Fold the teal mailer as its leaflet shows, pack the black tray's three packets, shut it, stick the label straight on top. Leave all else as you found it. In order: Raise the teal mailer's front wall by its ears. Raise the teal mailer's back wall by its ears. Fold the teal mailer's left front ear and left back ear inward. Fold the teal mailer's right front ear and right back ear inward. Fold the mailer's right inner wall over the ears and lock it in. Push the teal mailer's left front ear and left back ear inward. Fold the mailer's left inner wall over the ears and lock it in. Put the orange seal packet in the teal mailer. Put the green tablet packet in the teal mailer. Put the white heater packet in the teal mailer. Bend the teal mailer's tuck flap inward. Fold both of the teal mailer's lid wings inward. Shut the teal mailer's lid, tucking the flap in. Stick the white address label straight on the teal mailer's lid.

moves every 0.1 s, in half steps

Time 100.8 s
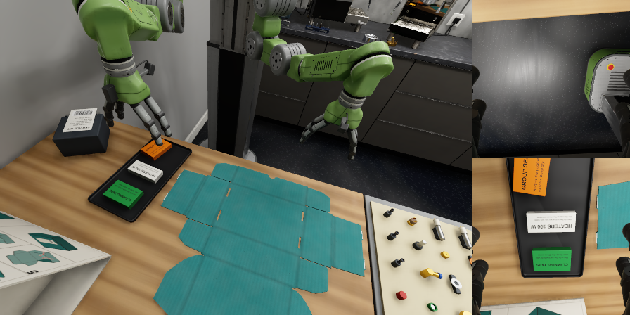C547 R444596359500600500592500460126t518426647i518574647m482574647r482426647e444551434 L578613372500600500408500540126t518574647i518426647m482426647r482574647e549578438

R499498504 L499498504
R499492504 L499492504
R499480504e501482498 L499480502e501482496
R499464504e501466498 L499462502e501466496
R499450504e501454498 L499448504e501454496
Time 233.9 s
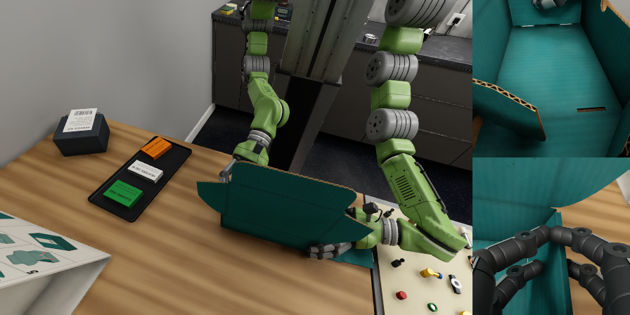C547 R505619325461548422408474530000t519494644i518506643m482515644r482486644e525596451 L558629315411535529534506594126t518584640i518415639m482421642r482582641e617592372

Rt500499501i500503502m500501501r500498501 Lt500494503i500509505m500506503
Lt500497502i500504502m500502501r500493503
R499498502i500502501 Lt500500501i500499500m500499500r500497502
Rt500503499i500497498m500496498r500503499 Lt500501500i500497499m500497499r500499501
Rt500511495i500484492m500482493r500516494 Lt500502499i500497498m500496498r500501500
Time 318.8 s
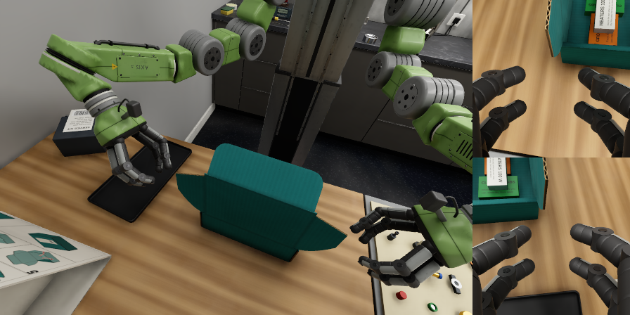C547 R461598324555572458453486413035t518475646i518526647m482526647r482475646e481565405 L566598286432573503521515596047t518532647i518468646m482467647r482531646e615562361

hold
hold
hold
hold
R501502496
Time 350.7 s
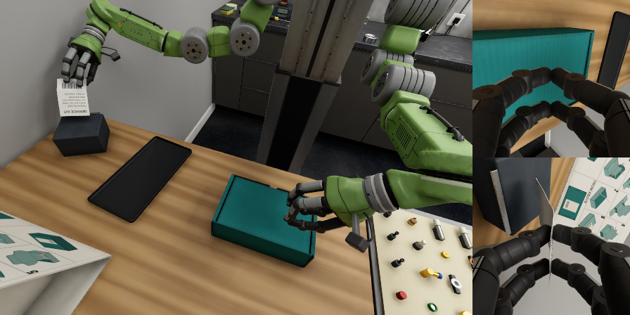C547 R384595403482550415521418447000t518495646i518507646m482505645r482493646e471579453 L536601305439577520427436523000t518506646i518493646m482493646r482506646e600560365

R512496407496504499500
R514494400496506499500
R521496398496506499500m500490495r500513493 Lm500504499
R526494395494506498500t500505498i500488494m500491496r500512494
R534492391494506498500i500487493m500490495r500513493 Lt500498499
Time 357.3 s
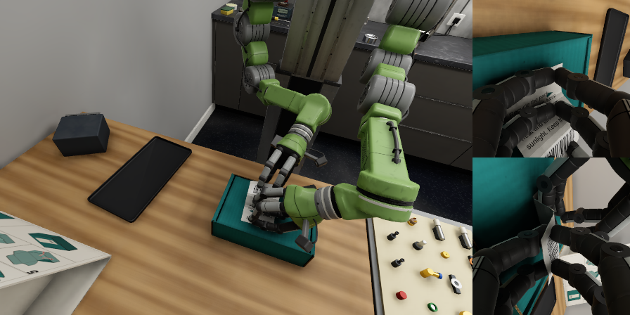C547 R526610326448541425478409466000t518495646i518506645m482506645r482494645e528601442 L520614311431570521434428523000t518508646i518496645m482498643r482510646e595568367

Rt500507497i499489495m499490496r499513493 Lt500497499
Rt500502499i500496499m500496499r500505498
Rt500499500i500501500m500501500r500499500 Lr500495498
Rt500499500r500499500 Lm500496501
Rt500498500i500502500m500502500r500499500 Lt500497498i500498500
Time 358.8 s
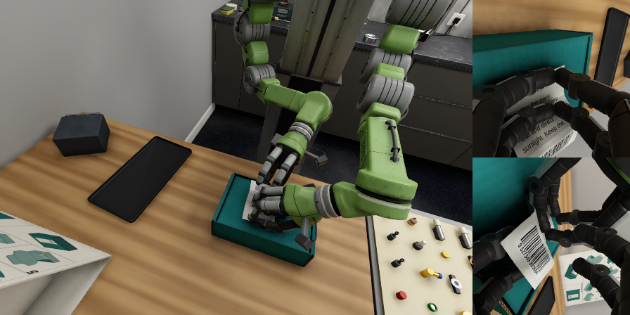C547 R526609326449541425477409465049t518463644i518528646m482529646r482472644e528600442 L520615311432570521434428523000t518509646i518497644m482497643r482510646e595569368

R501506503498502499500t500523496i500470489m500470489r500528492
R501498503t500520495i500473489m500474489r500525491 Lt500498499i500496501m500496501
R500494500t500509498i500489497m500489497r500513496
Rt500501503i500500504m500500504r500503502
Rt500495504i500509507m500504505r500498504
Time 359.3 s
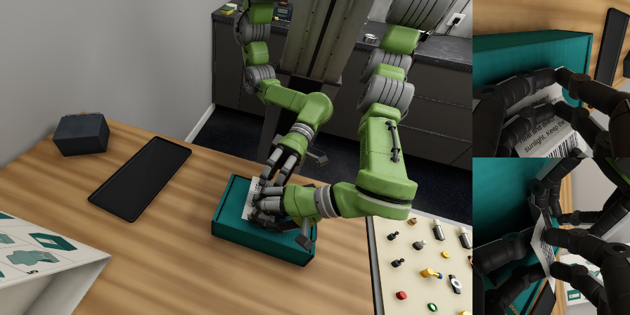C547 R527609326448541425477409466002t518485643i518503640m482506641r482492642e528600442 L520615311431570521434428523000t518510646i518497644m482498642r482510646e595569368

Rt500494503i500509505m500506504r500496503
Rt500498502i500504503m500502503r500499502
Ri500502502m500502502r500499502
Rt500500501i500502502m500502502r500498502 Li500495501
Lt500498499
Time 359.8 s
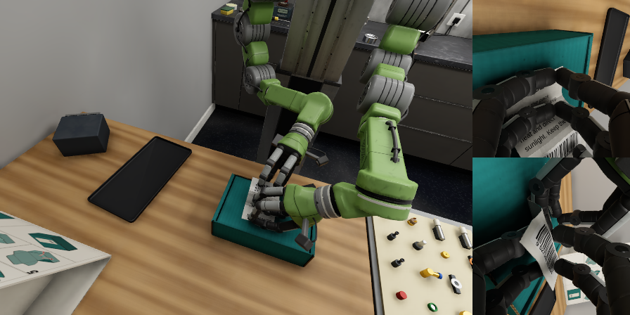C547 R527609326448541425477409466012t518482646i518509645m482510645r482489645e528600442 L520615311431570521434428523000t518510646i518497644m482498642r482510646e595569368

hold
Ri500501501
Rr500498501
R498502499i500501500m500501500
R498504499t500499501i500508501m500508501r500492502
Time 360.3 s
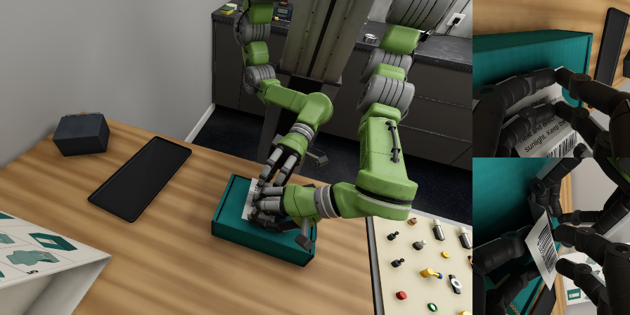C547 R527609326448541425477409466014t518481646i518511646m482512646r482487645e528600442 L520615311431570521434428523000t518510646i518497643m482498642r482510646e595569368

R497504501t500494501i500514501m500514501r500485502
Rt500489501i500518501m500517501r500478501
Ri500513500r500480499
R500502500r500483499
Rr500484500
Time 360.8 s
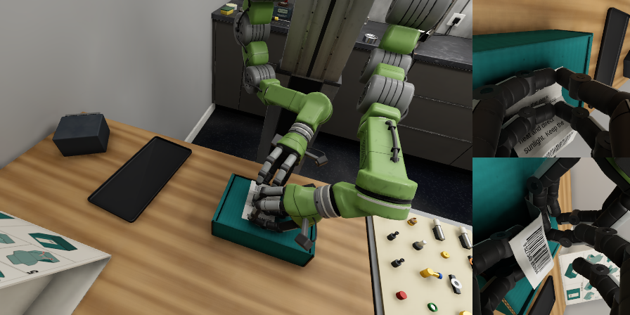C547 R526609326448541425477409467043t518470647i518529647m482529647r482473645e528600442 L520615311431570521434428523000t518510646i518497643m482497642r482510646e595569368

hold
Rr500485501
hold
Rr500485501
Rr500484501
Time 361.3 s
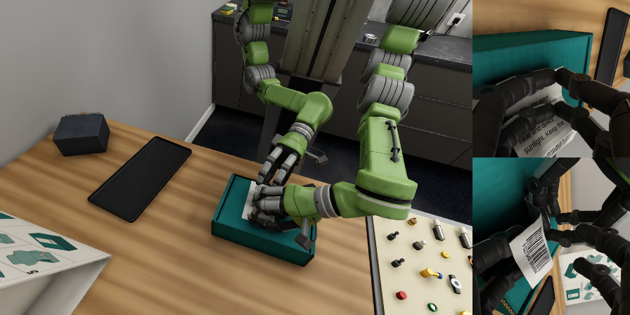C547 R526609326448541425477409466044t518470647i518530647m482530647r482472646e528600441 L520615311431570521434428523000t518510646i518497643m482497642r482510646e595569368

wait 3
Rr500485500
Lt500499499
hold
Lr500497499
Lt500498499
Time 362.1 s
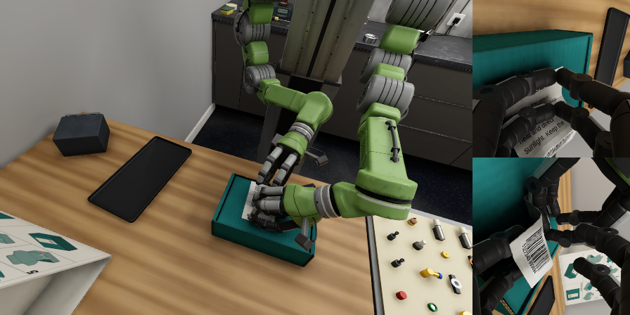C547 R526609326448541425477409466044t518470647i518530647m482530647r482471647e528600441 L520615311432570521434428523000t518510645i518497643m482497642r482510646e595569368

Lm500495502
Rr500484501
hold
hold
Rr500485500
Rr500486500
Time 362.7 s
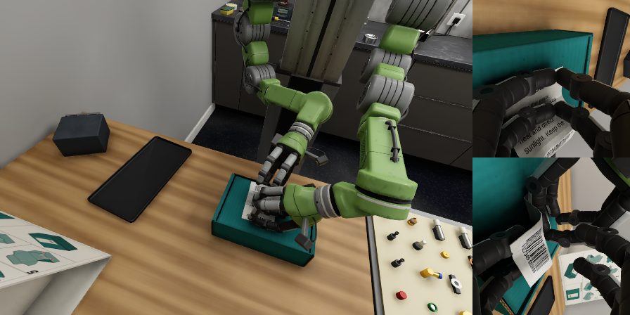C547 R526608326448541425477409466044t518470647i518530647m482530647r482469647e529600441 L520615311432570521434428523000t518510645i518497643m482497642r482510646e595569368

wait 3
Rr500487500
hold
Lm500496502
hold
Rr500487500
hold
Rr500488500
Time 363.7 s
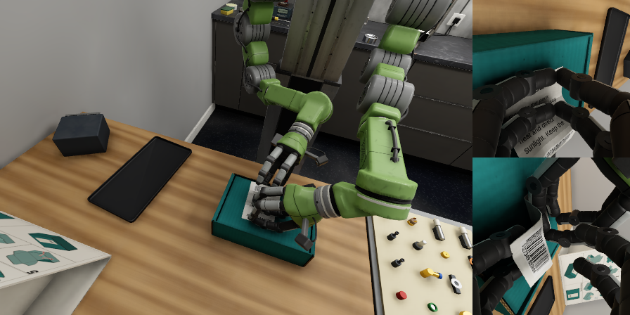C547 R526608326448541425477409466044t518470647i518530647m482530647r482470647e528600441 L520615311432570521434428523000t518510645i518497643m482497643r482510646e595569368

Rr500488500
Rr500488500
Rr500488500
Lr500496499
hold
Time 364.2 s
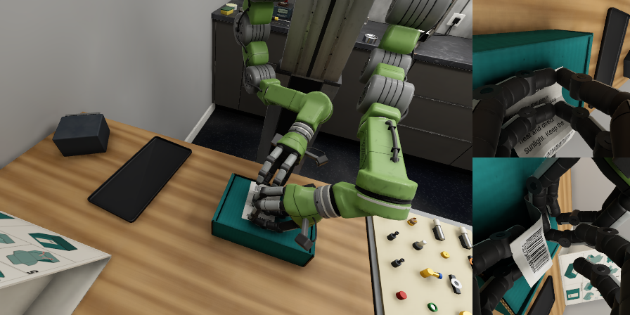C547 R526609326448541425477409466044t518470647i518530647m482530647r482470647e528600441 L520615311432570521434428523000t518510645i518497643m482497643r482510646e595569368

Rr500488500
Lr500496498
hold
hold
Rr500487500
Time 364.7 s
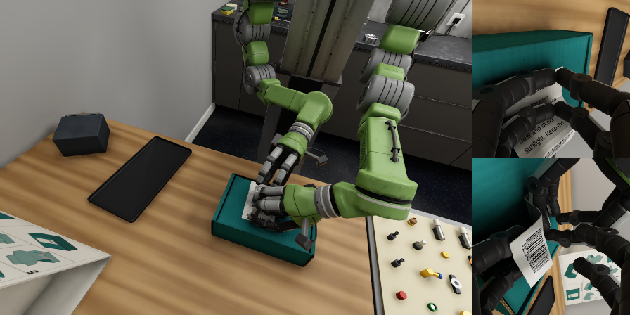C547 R526609326448541425477409466044t518470647i518530647m482530647r482470647e528600441 L520615311432570521434428523000t518510645i518497643m482497643r482510646e595569368

hold
hold
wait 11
Rr500486501
hold
Lr500497499
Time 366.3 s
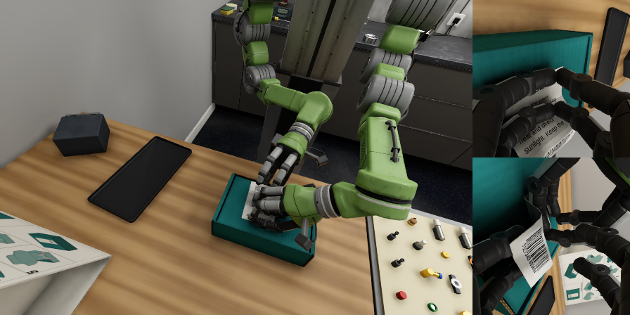C547 R526609326448541425477409466044t518470647i518530647m482530647r482470647e528600441 L520615311432570521434428523000t518510645i518497643m482497643r482510646e595569368

hold
hold
Rr500487500
hold
hold
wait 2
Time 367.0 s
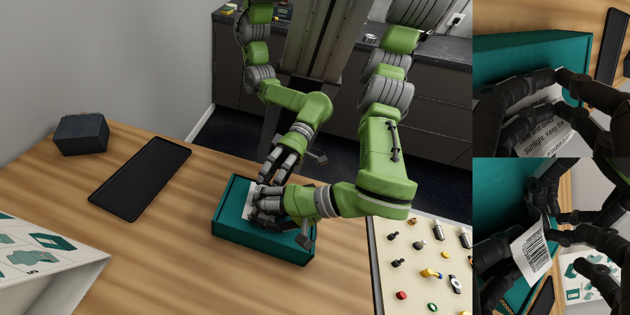C547 R526609326448541425477409466044t518470647i518530647m482530647r482470647e528600441 L520615311432570521434428523000t518510645i518497643m482497643r482510646e595569368

hold
hold
hold
hold
hold
hold
Rr500488500
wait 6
Rr500487500
hold
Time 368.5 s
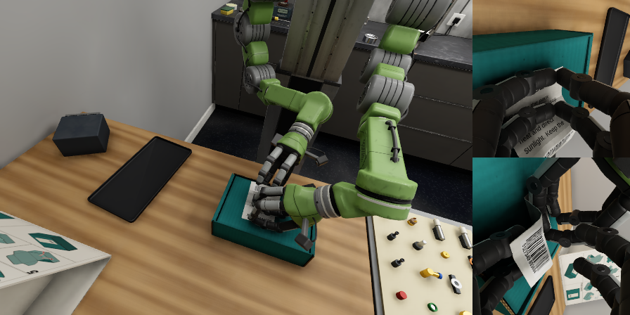C547 R526609326448541425477409466044t518470647i518530647m482530647r482470647e528600441 L520615311432570521434428523000t518510645i518497643m482497643r482510646e595569368

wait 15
Rr500486500
hold
Lr500496499
hold
Lr500496498
hold
hold
hold
hold
R505506510501498498500
R507504519505494497500
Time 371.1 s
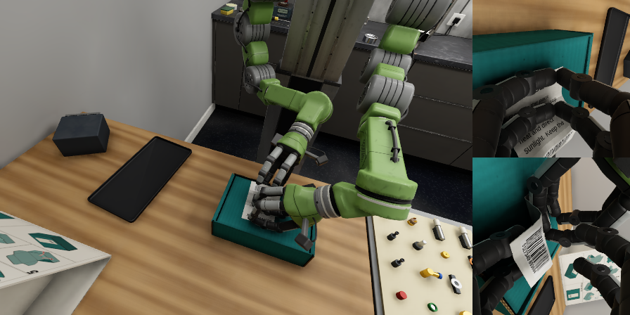C547 R526609326449542425477409465044t518470647i518530647m482530647r482470647e528600442 L520615311432570521434428523000t518510645i518498643m482497643r482510646e595569368

R507504525507492498500
R506504529507494498500
R504498528507494498500
R501486525505494497500r500491501
R492472519504496499500r500496501
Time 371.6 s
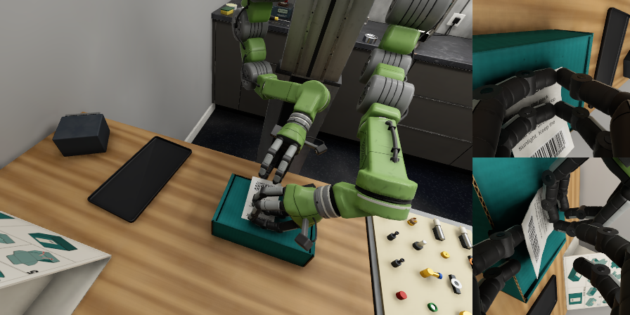C547 R528608332454547424478412459044t518470647i518530647m482530647r482460647e526599447 L520615311431570521434428523000t518510645i518498643m482498643r482510646e595569368

R488464513503498499500r500507500
R489474507r500511500
Rr500511499
R500500500
hold
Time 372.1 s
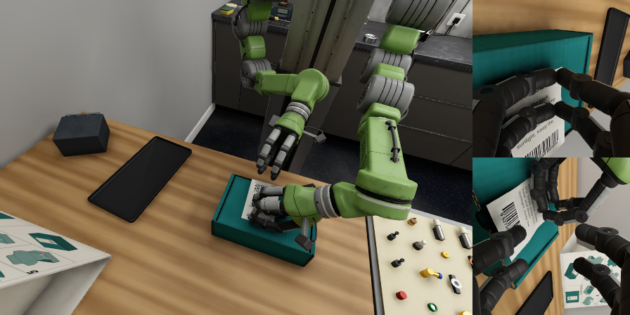C547 R526602334455548425478412457044t518470647i518530647m482530647r482469647e525598448 L520615311431570521434428523000t518510645i518498643m482498643r482510646e595569368

hold
hold
hold
R500502500
Lr500497499
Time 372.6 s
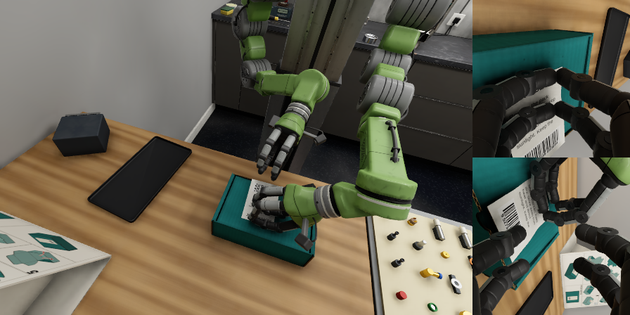C547 R526603334455548425478412457044t518470647i518530647m482530647r482470646e525598448 L520615311431570521434428523000t518510645i518498643m482498643r482510646e595569368

Lm500495502
hold
hold
hold
hold
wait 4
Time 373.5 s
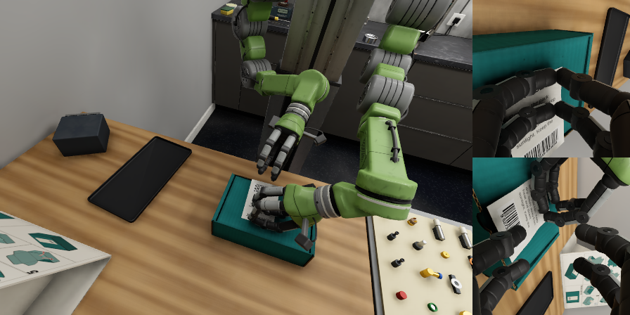C547 R526603334455548425478412457044t518470647i518530647m482530647r482470646e525598448 L520615311431570521434428523000t518510645i518498643m482498643r482510646e595569368

Li500494502
hold
hold
hold
hold
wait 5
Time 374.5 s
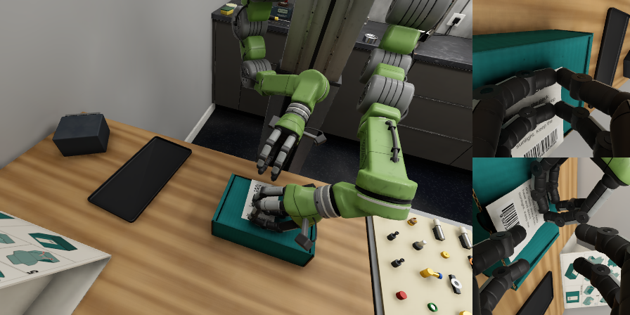C547 R526603334455548425478412457044t518470647i518530647m482530647r482470646e525598448 L520615311431570521434428523000t518510645i518498643m482498643r482510646e595569368

hold
Lr500496498
hold
hold
hold
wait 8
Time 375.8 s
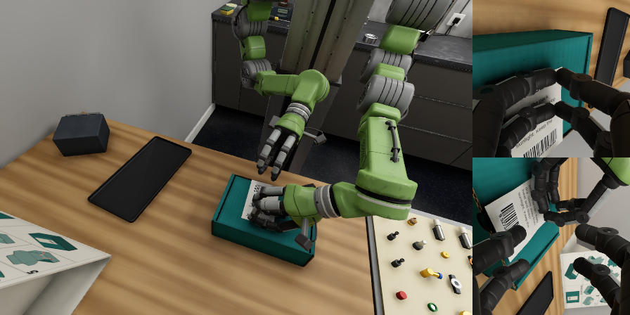C547 R526603334455548425478412457044t518470647i518530647m482530647r482470646e525598448 L520615311431570521434428523000t518510645i518498643m482498643r482510646e595569368

hold
hold
Lr500497499
hold
hold
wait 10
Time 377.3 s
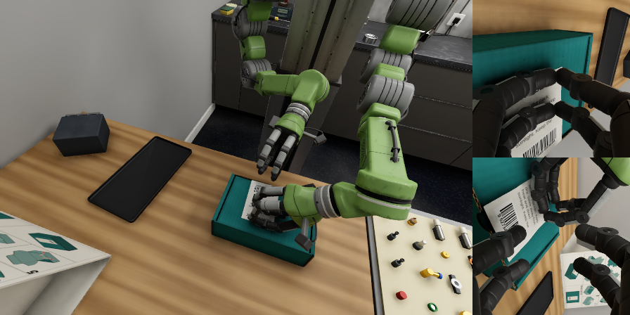C547 R526603334455548425478412457044t518470647i518530647m482530647r482470646e525598448 L520615311431570521434428523000t518510645i518498643m482498643r482510646e595569368

hold
Lr500496499
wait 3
Lr500496498
hold
R492494487503498497500
R469478459511494491500
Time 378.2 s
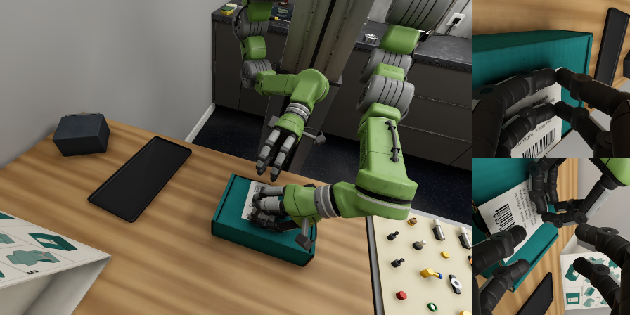C547 R525602332457550425477414455044t518470647i518530647m482530647r482470646e526598447 L520615311431570521434428523000t518510645i518497643m482497643r482510646e595569368

R438468443519492485500
R398468458526488479500
R366472486530484472500 L502506507
R345478513533482468500 L502478507
R342486537530482470500e443462447 L500460506499500489500m500496501
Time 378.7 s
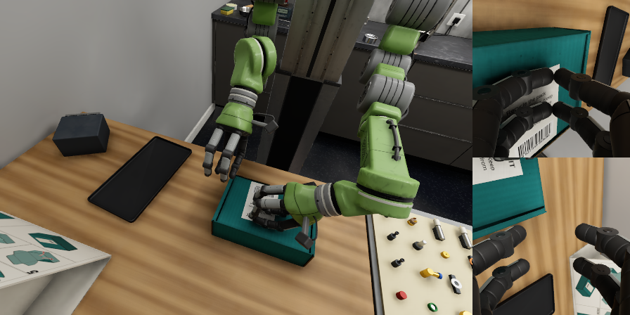C547 R493596327480575437467435432044t518470647i518530647m482530647r482470646e522590432 L520612312432570522433429522000t518509645i518493644m482493644r482508645e595568368

R358496560527484473500e463484472 L497456503487500467500t500491497i500508496m500508495r500489494e474466502
R383506574524488478500 L497472503479500445500t500482492i500523487m500521486r500478486
R407514578520490483500 L496484505477498434500t500507503i500494503m500491503r500508503
R432514563514492488500 L497492503474498429500t500506502i500494503
R468510534 L496496501474498429500m500489504r500510504e418462500
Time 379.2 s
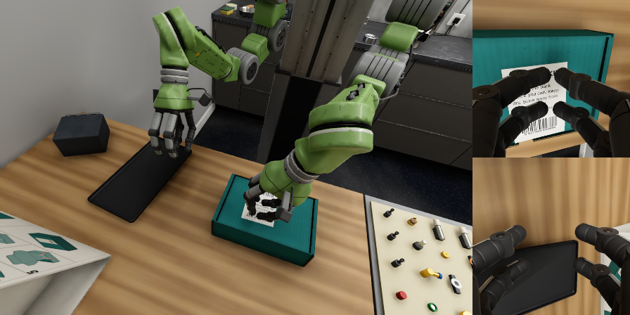C547 R469598344499586449465452419044t518470647i518530647m482530647r482470646e510583429 L520608312471595507409470530002t518510646i518492646m482490645r482510646e583557370

R493502508503500499500e496490499 L496496501477498440500i500499501m500495501r500504501e448486499
R504500499 L500496500487500467500m500499500r500499500
L504496501495500488500t500500501i500502500r500498500
Lt500499501i500503500m500496500r500503500
Li500503500m500497500r500503500
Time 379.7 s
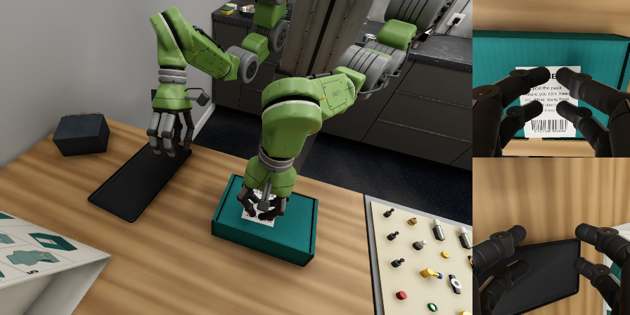C547 R468599345500587450465453419044t518470647i518530647m482530647r482470646e510582429 L520608311499600497405500531003t518511647i518491647m482483646r482514647e574554370

Lt500497500i500504500r500502500
Lt500496500m500498500r500501500
L500500500t500496500
Lt500498499i500503499m500501500r500498499
Lt500490494i500517491m500516494r500483493
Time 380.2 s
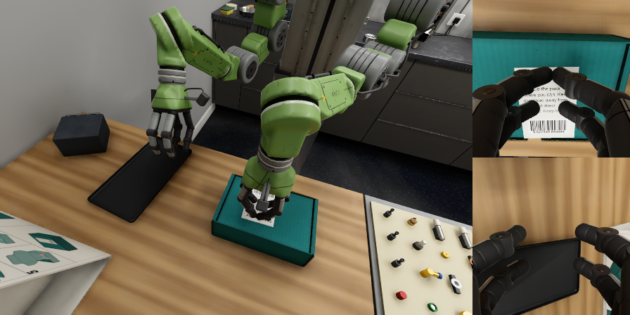C547 R468599345500587450465453419044t518470647i518530647m482530647r482470646e509582429 L520608311498600497405500531000t518508647i518494647m482482646r482515646e573554370

Lt500497500i500502500m500502501r500496500
Lm500502501r500498501
R503498503 L503500503t500504500i500492500m500498502r500506503
L509510511t500511499i500488499m500495501r500509501
L516522524501498498500t500515499i500485499m500492500r500512500
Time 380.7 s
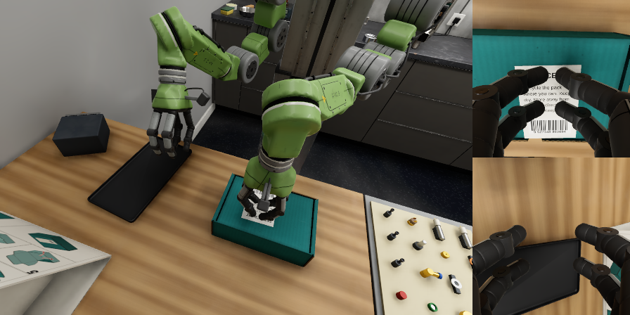C547 R468599345500587450465453419044t518470647i518530647m482530647r482470646e510582429 L521610313499600497405500531011t518514646i518487646m482485646r482514646e574555370

L517528526501496498500r500510500
L511524518
L507518511
L505514506
L501510503
